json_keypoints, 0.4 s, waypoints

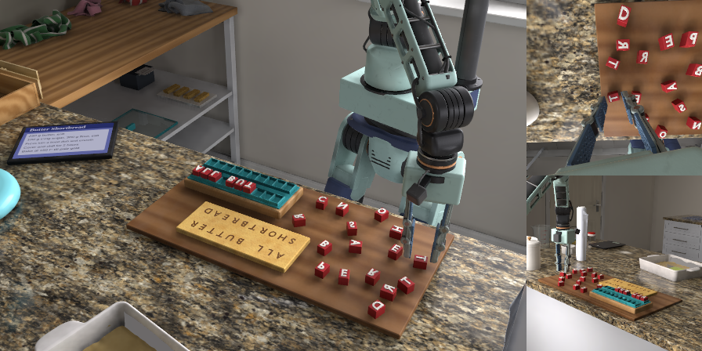R 432 351 55, 0 0 -100, 44 -90 0, 34. Base. Camera 1244 753 785, -59 -59 -55, -70 72 -2
{"arm": {"points": [432.1, 351.1, 174.9, 420.4, 375.4, 54.8, 444.3, 326.5, 54.9]}, "base": [0.0, 0.0, 0.000]}

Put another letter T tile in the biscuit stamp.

{"arm": {"points": [433.0, 352.0, 162.7, 421.3, 376.8, 42.7, 445.4, 327.3, 42.7]}, "base": [0.2, 0.0, 0.000]}
